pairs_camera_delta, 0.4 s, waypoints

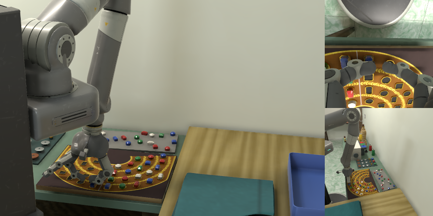R -238 230 1706, -14 91 39, -97 -20 12, 11, tips 0 -17 155, 30 124 157, 0 17 160, -30 121 160. Base. Camera 892, 2 -93 -37

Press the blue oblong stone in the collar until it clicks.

position x=+0 y=+19 z=+8 rotation rx=+0.3 ry=-0.2 rz=+0.4 grip=+4 thumb thumb_x=+0 thumb_y=-4 thumb_z=+5 index index_x=+0 index_y=+0 index_z=-1 middle middle_x=+0 middle_y=-1 middle_z=+0 ring ring_x=+0 ring_y=+5 ring_z=-4 | base forward=+0 left=+0 turn_left=+0.0
